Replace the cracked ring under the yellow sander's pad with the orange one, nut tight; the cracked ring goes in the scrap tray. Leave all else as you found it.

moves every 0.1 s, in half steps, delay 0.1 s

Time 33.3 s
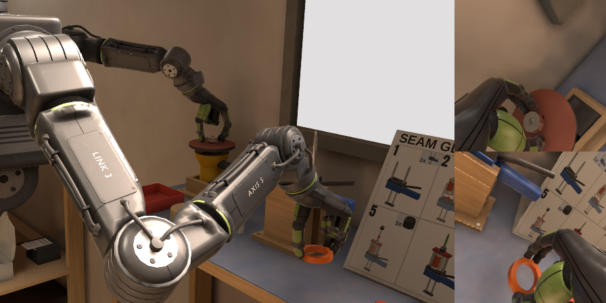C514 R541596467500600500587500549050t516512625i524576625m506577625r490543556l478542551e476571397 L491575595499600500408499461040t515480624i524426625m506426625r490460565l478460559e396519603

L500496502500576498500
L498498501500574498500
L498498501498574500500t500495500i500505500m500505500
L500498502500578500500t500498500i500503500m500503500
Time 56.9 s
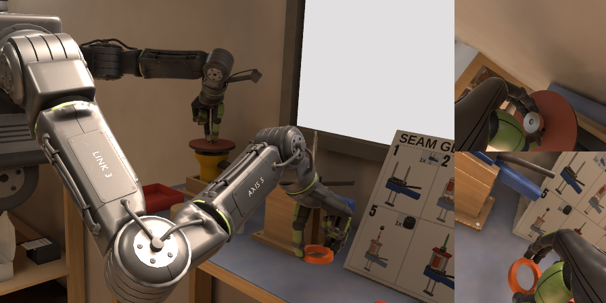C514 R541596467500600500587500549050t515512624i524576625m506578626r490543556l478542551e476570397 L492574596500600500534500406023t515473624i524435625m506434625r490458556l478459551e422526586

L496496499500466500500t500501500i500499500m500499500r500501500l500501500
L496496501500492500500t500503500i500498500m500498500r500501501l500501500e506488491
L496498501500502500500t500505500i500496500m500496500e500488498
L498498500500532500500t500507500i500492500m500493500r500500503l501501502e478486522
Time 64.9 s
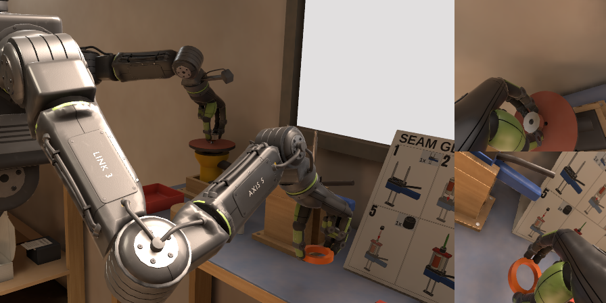C514 R541596467500600500587500549050t515512624i524576625m506578626r490543556l478542551e476571397 L492573596500600500452500412023t515473624i524435625m506435625r490458557l478459551e406532597

hold
hold
L498480500
L499464498500502500500
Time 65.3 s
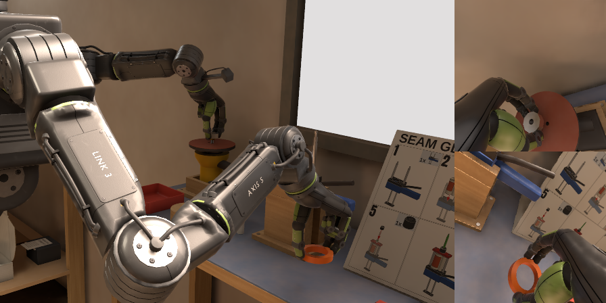C514 R541596467500600500587500549050t515512624i524576625m506578626r490543556l478542551e476571397 L492572596500600500452500412023t515473624i524435625m506435625r490457556l478458551e406532597

L500462492500512500500
L505472481500522500500e501482502
L515490456500530500500e507490498
L527510428500534500500
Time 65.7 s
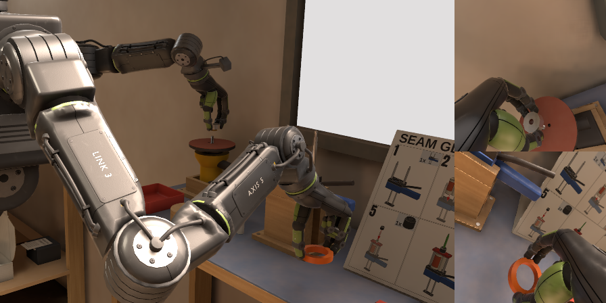C514 R541596467500600500587500549050t515512624i524576625m506578626r490543556l478542551e476571397 L493566592500600500442500418023t515473624i524435625m506435625r490457556l478458551e406528597

L536528412500536500500
L536538408500536500500
L534544409500536500500
L532548417500538498500e529524474
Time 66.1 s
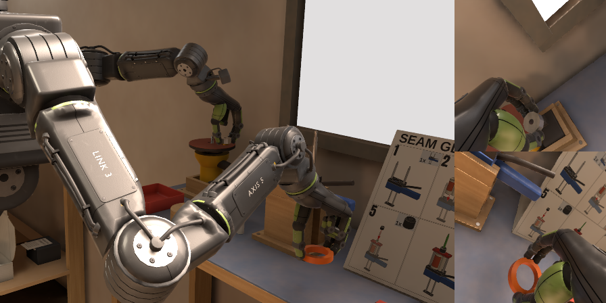C514 R541596467500600500587500549050t515512624i524576625m506578626r490543556l478542551e476570397 L501573573499600500422500437023t515473624i524435625m506435625r490457556l478458551e412531593

L527556430500538498500e522522478
L522564442498538500500
L517574453498538500500
L512582466500538498500t500487496m500508497
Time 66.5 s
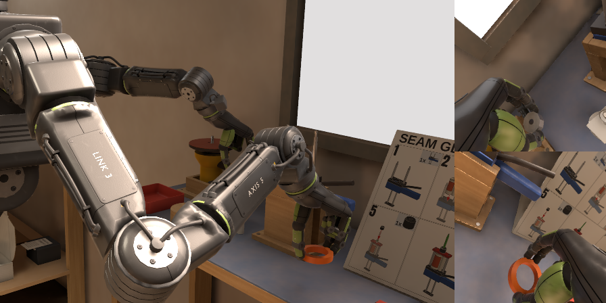C514 R541596467500600500587500549050t515512624i524576625m506578626r490543556l478542551e476571397 L508586558499600500407499462023t515473624i524435625m506435625r490457556l478458551e418537588

L505588479500536498500
L500586490498532500500
L499570498498520500500
L498550501500510498500e498518493
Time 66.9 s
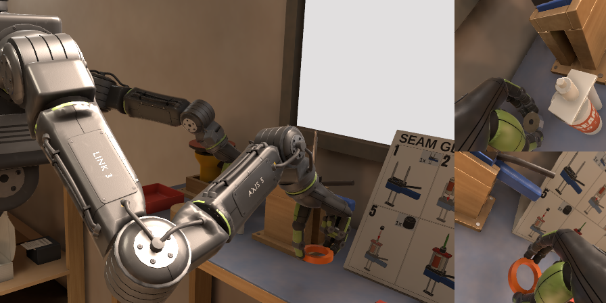C514 R541596467500600500587500549050t515512624i524576625m506578626r490543556l478542551e476571397 L509605554499600500401499487023t515474624i523436625m506435625r490457556l478458551e417546585

L498524501
hold
L498498501
hold
hold
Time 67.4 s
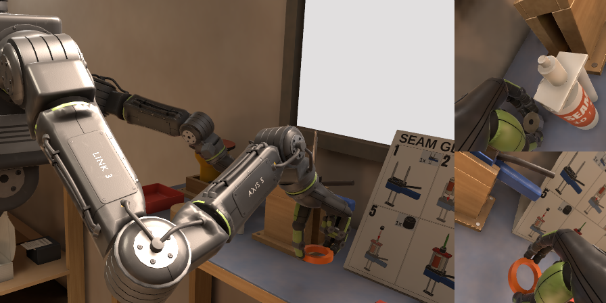C514 R541596467500600500587500549050t515512624i524576625m506578626r490543556l478542551e476571397 L509610554500600501401500490023t515474624i523436625m506435625r490457556l478458551e417549584

L498502501
L498506500t502486497
L496508499
L496508499
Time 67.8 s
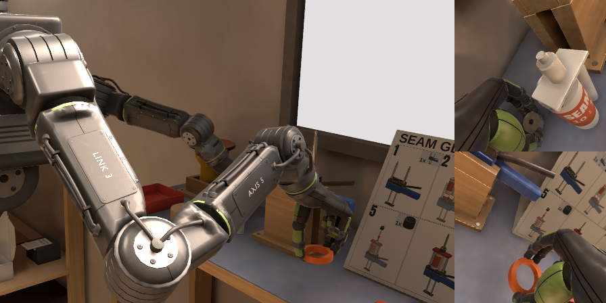C514 R541596467500600500587500549050t515512624i524576625m506578626r490543556l478542551e476571397 L510611554500600500401500489023t515474624i523436625m506435625r490457556l478458551e416549584

L498508501
L498508501
L498496501
hold
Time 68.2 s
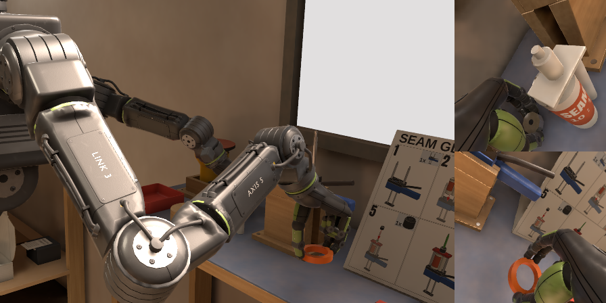C514 R541595467500600500587499549050t515512624i524576625m506578626r490543556l478542551e476571397 L509612554500600500401500489023t515474624i523436625m506436625r490457556l478458551e416550583

hold
hold
L496498499
hold
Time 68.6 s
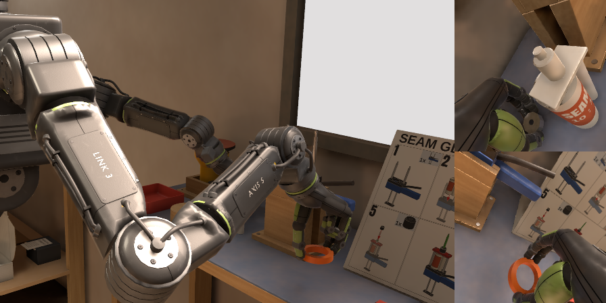C514 R541596467500600500587500549050t515512624i524576625m506578626r490543556l478542551e476571397 L510612554500600500401500489023t515474624i523436625m506435625r490457556l478458551e416550583

Lt500493499i500503500m500504499
L498498500500498500500t500501500i500501500m500501500
Lt500502500i500498500m500498500
Lt500504500i500496500m500496500
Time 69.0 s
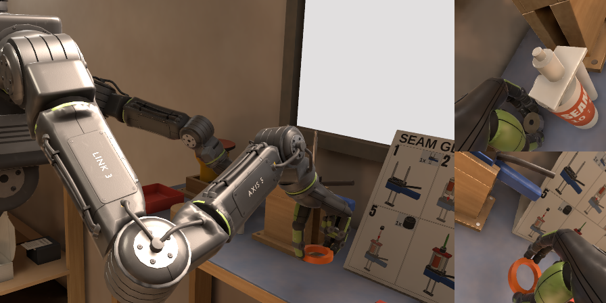C514 R541596467500600500587500549050t515512624i524576625m506578626r490543556l478542551e476571397 L510612554500600501401500489025t515476624i524436625m506435625r490457556l478458551e416550583

L498488501500502500500t500509500i500488500m500488500r500501502l500501501
L498472501t500509500i500489500m500489500r500503503l501503503
L498458501500498500500t500505500r500502506l500501504
L495450503498492500500r500501504l501502504
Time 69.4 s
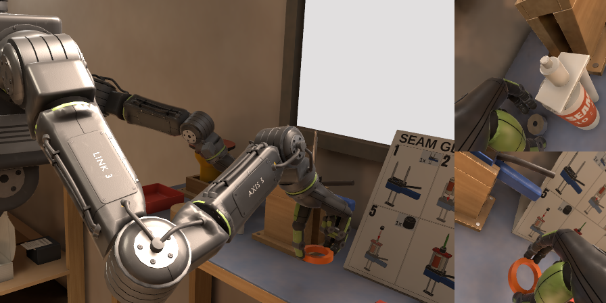C514 R541596467500600500587500549050t515512624i524576625m506578626r490543556l478542551e476571397 L510609554500600501401500489045t515484624i524425625m506424625r490459558l478460553e416549584

L493436511498488500500r500500503l501501506
L489422522500484500500r500500502
L481416535500482500500r500500502e492456525
L478416548500480500500r500500502
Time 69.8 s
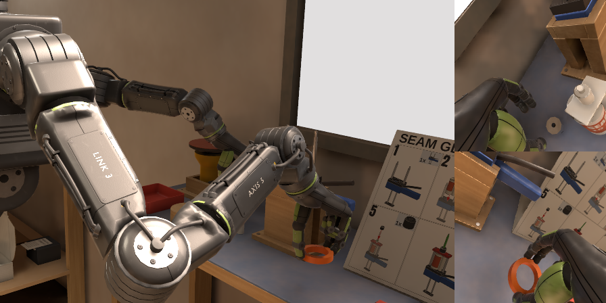C514 R541596467500600500587500549050t515512624i524576625m506578626r490543556l478542551e476571397 L508594557500600500402500479046t515484624i524423625m506423625r490460563l479461559e416544587

L474422557500482500500r500500502
L470430565500484500500r500500502
L469432571500484500500r500500502
L467434570500482502500
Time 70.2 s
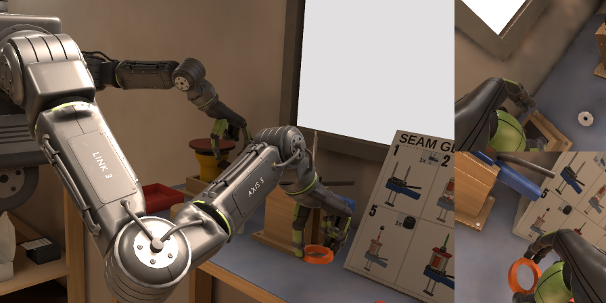C514 R541596467500600500587500549050t515512624i524576625m506578626r490543556l478542551e476571397 L502578570500600500406500466046t515484624i524423625m506423625r490460565l479461559e410535594

L467438570500482502500e465464525
L468440573500484500500
L468450573500482500500
L469470569500478500500
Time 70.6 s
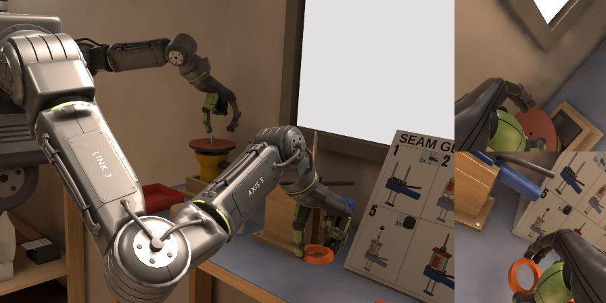C514 R541596467500600500587500549050t515512624i524576625m506578626r490543556l478542551e476571397 L496565586500600500411500454046t515484624i524423625m506423625r490460566l479461559e402528599

L475494554500478500500
L485514527500484500500
L494520509502490500500
L498510501
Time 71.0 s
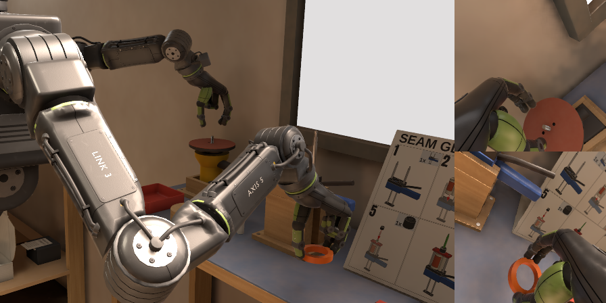C514 R541596467500600500587500549050t515512624i524576625m506578626r490543556l478542551e476571397 L492565595500600500419500442046t515484624i524423625m506423625r490460566l479461559e398527601

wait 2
Li500499500
Lt500506501i500491500m500497500r500500501
Lt500523499i500473496m500482499r499499514l500501505
Lt498539492i498458488m499469495r497476541l499494529
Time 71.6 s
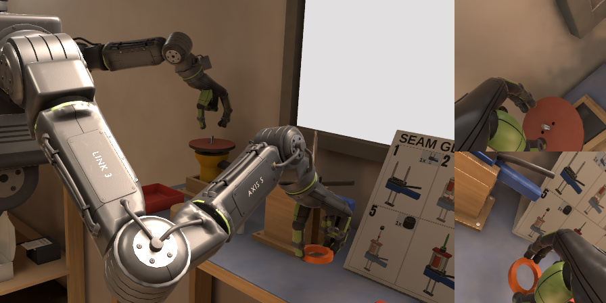C514 R541596467500600500587500549050t515512624i524576625m506578626r490543556l478542551e476571397 L492566595500600501419500441049t515485625i524421625m506422625r490460566l479461559e398527601

Lt500543483i497460484m498455485r496434545l494460545
Lt499532483i498472485r497414524l488422526
Lt499516489m499481490r500432500l491420496
Lt501508493m500491494r502473492l494451479
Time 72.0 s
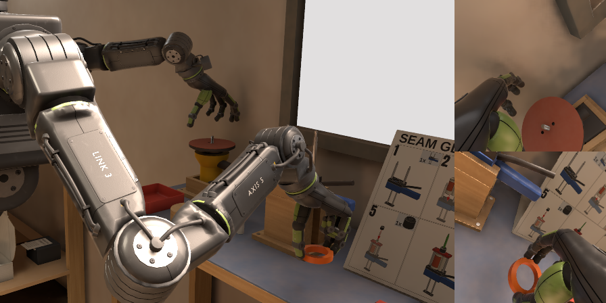C514 R541596467500600500587500549050t515512624i524576625m506578626r490543556l478542551e476571397 L492566595500600501419500441096t515528614i521375611m504378614r486404616l473426606e398527601

Lt501502496r501489494l501484485
L496502499t501497503i500505504m500504504r500503503l503502502
L498516500500500498500t500496504m500504504r500502503
L499534498501500496500m500505504
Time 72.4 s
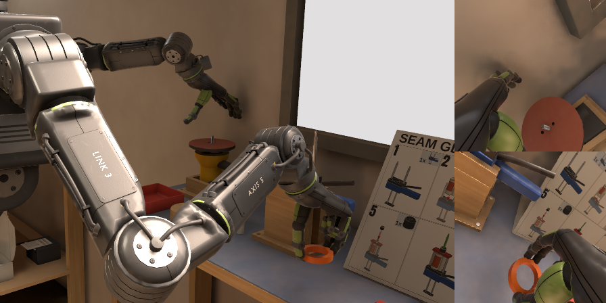C514 R541596467500600500587500549050t515512624i524576625m506578626r490543556l478542551e476571397 L492566595500600501419500441096t515536607i521371608m504371609r488372607l470379588e398528601

L499546498503502495500t500495504i500504504m500503503r500502502e492520500
L499550498t500498501i500499500m500501501e494520499
L498544500t500495503i500502501m500502501e499518498
L498536500t500496503i500508506m500507505r500506505l501505504
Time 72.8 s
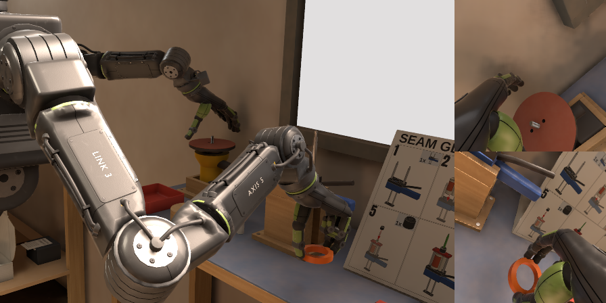C514 R541595467500600500587500549050t515512624i524576625m506578626r490543556l478542551e476570397 L492575595502600502419503442096t515530613i521376613m504376614r488377611l471381591e396532601

L498518500500498498500t500490507i500512509m500512509r500512508l501511509
Lt500491506i500511508m500511508r500512508l500512509
Li500513508m500512507r500513506l500510507
Lt500502499i500504502m500501500r500505503l499501501
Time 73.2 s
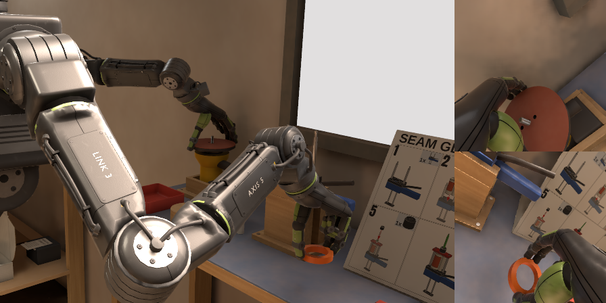C514 R541596467500600500587500549050t515512624i524576625m506578626r490543556l478542551e476571397 L492580595503600502419504441096t515524617i521385620m504385621r488387618l473393601e396534601

Lt500499499i499504501m500502499
Lt500492502i499504501
L496496499t500490503i499505501m500502499r500502500
L496482499t500490504i500509503m500506502r500504501l500501501
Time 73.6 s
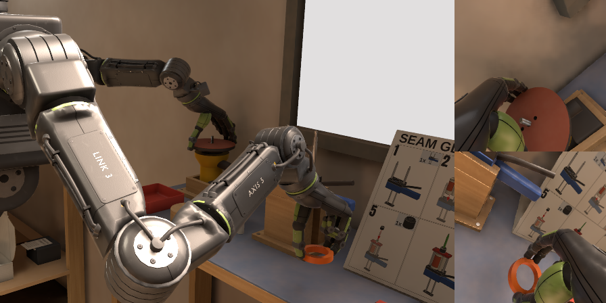C514 R541596467500600500587500549050t515512624i524576625m506578626r490543556l478542551e476571397 L492580595503600502419504441096t515524617i521388621m504387621r488391621l472395602e396534601

L498464501t499491503i500510504m500508503l500502501
L498454501r500504501
L497452497t496492502
L494450484r501504501
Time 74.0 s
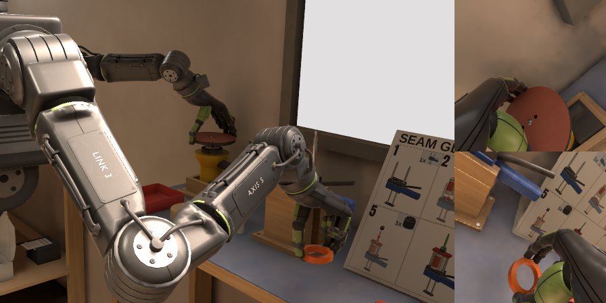C514 R541596467500600500587500549050t515512624i524576625m506578626r490543556l478542551e476571397 L492575595503600502419504441096t517520618i521387621m504387622r487391621l472397603e396532601

L491450469
L484466439
L476488412
L474508401e523506489
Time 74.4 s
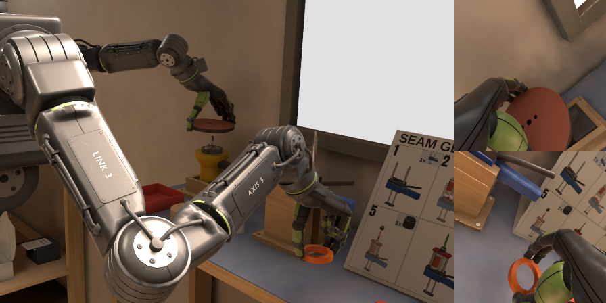C514 R541596467500600500587500549050t515512624i524576625m506578626r490543556l478542551e476571397 L490566588503600502419504441096t516520618i521387621m504386622r487391621l472396603e398528601

L474520401e528508486
L474528401e536518480
L473532405t496493502e539522476
L474544410e537530474
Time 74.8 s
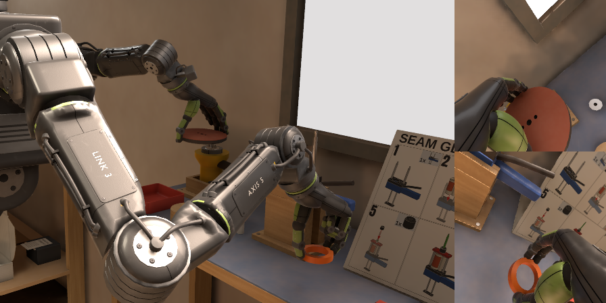C514 R541596467500600500587500549050t515512624i524576625m506578626r490543556l478542551e476571397 L485569566504600503419504441096t516520618i521387621m504386622r487391621l472396603e404531598

L476556420e534536471
L480574436e525546471
L485584451e517550473
L489588471e506550477
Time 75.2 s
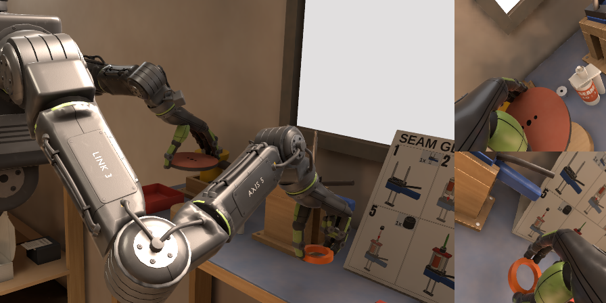C514 R541596467500600500587500549050t515512624i524576625m506578626r490543556l478542551e476571397 L481582548503600503419504441096t515521618i521387621m504387622r487391621l472396603e411539592

L493584486e496544483
L495568495i500509503m500506501r501505502e495532488
L496546499
L498522501500500500500
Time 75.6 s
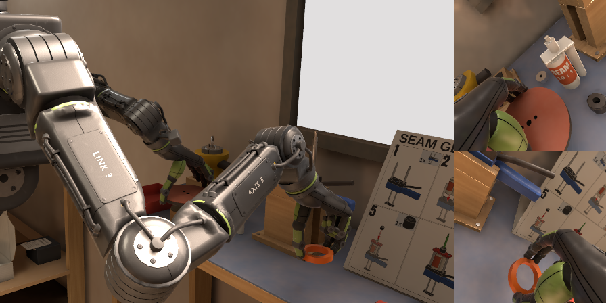C514 R541596467500600500587499549050t515512624i524576625m506578626r490543556l478542551e476571397 L480600544503600503419504441096t515521618i521387621m504387622r488391621l472396603e411548589

L498504501r501507502
hold
hold
L498498500
L498502500
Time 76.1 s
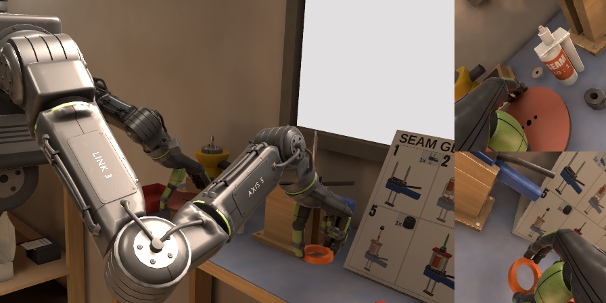C514 R541596467500600500587500549050t515512624i524576625m506578626r490543556l478542551e476571397 L480604544503600503419504441096t515521618i521387621m504387622r488392621l472396603e410550588

L498504501
L498506501
L498506501
L498506500
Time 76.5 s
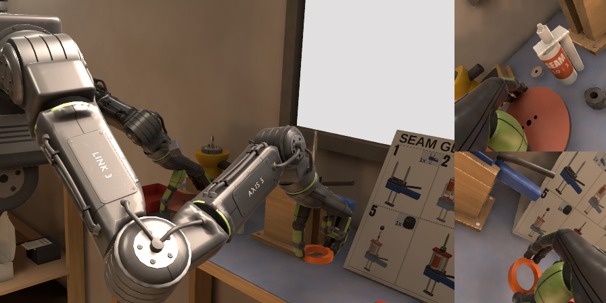C514 R541596467500600500587500549050t515512624i524576625m506578626r490543556l478542551e476571397 L480605544503600503419504441096t515521618i521387621m504387622r488392621l472396603e410550588

L498498500
hold
Lr500508502
hold
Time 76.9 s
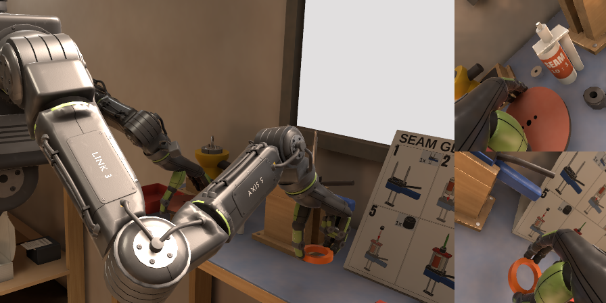C514 R541596467500600500587500549050t515512624i524576625m506578626r490543556l478542551e476571397 L480605544503600503419504441096t515521618i521387621m504387622r488392621l472396603e410551588

hold
hold
L496498499500498500500t499494502i500506502m500504501r501505502
Lt499499501i500502501m500501501r500501500
Lt500501499i500499499m500499499r500499499l500499499
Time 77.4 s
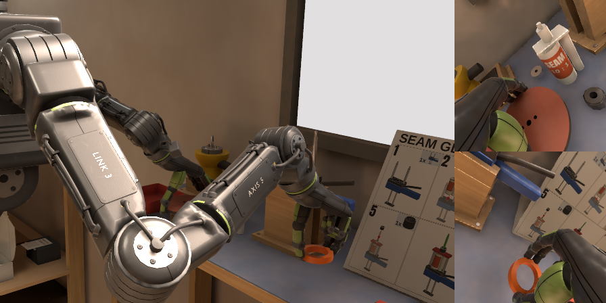C514 R541596467500600500587500549050t515512624i524576625m506578626r490543556l478542551e476571397 L480605544503600503420504440096t515521618i521387620m504386622r487392621l472396603e410551588

L498494501500502500500t500503498i500497498m500497498r500497498l500496498
L498478501t505505496i500494495m500494495r500494496l500493495
L498460501t500508495i500492494m500492494r501489492l500489492
L498444501t498504497i500494496m500495496l500490492
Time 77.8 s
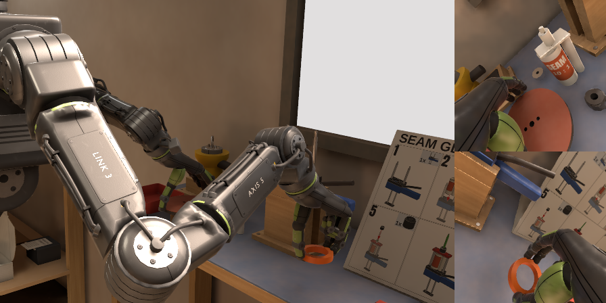C514 R541596467500600500587500549050t515512624i524576625m506578626r490543556l478542551e476571397 L480602544503600503419504441096t517526616i521383617m504382619r487387618l472392599e410550588

L501432504t497501499i500498498r500493495l500493494
L506416516l500497497e509452514
L515406530t500499500
L526418554t500499500l500498498
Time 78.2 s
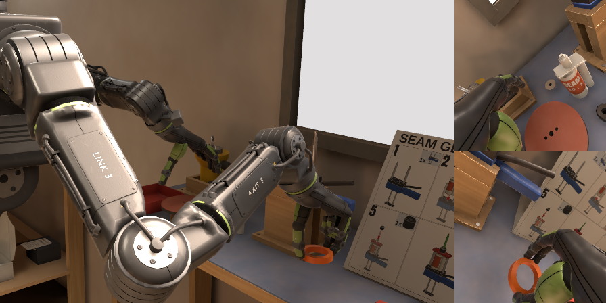C514 R541596467500600500587500549050t515512624i524576625m506578626r490543556l478542551e476571397 L481586546503600503419504441096t515528614i521379614m504378616r487379612l472384593e411543590

L538442575
L540462590
L536474599e472476522
L524478605e468476523
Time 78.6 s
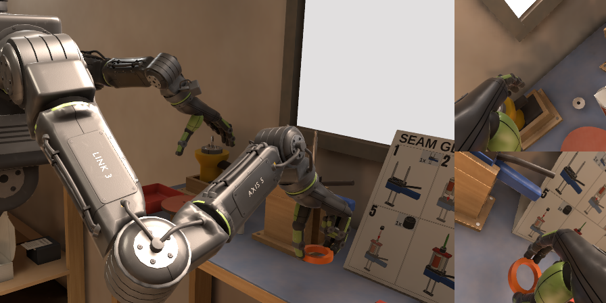C514 R541596467500600500587500549050t515512624i524576625m506578626r490543556l478542551e476571397 L489575563502600502419503441096t514527614i521379614m504378616r487378612l472383593e408535595

L514474606
L502474601
L496472596
L494478577
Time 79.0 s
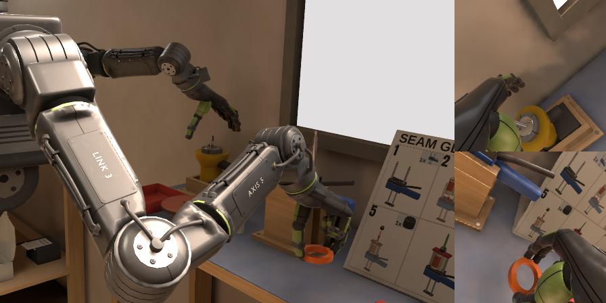C514 R541596467500600500587500549050t515512624i524576625m506578626r490543556l478542551e476571397 L492570586503600502419503441096t514527614i521379614m504378616r487378612l472383592e401530600

L493484554
L493492527
hold
L498496500
